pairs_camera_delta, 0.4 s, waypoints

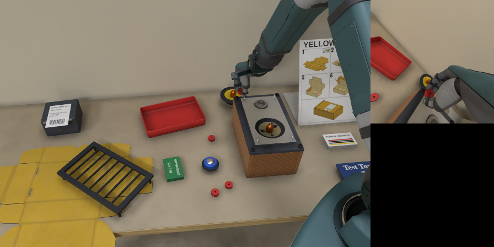R 186 -107 1065, 3 72 69, -19 -68 71, 16, tips 14 32 124, 24 63 125, 6 63 124. Base. Camera 839, -3 -72 -69

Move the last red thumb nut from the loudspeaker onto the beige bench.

position x=-105 y=+37 z=-35 rotation rx=-0.2 ry=-8.1 rz=-8.0 grip=-15 thumb thumb_x=+1 thumb_y=+8 thumb_z=-2 index index_x=-2 index_y=-5 index_z=-2 middle middle_x=+0 middle_y=-3 middle_z=-1 | base forward=+0 left=+0 turn_left=+0.0
